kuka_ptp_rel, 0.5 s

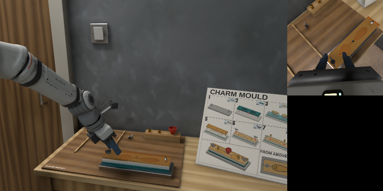R joints -15 7 120 -27 29 -132, 559 80 75, 48 -10 -87, -21 -98 0, 48. Torso joints 321. Base. Camera 50 -509 498, 72 63 -28, 66 -75 0

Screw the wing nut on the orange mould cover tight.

PTP_REL {A1 -1.57, A2 -1.21, A3 1.75, A4 -1.46, A5 0.12, A6 2.78}
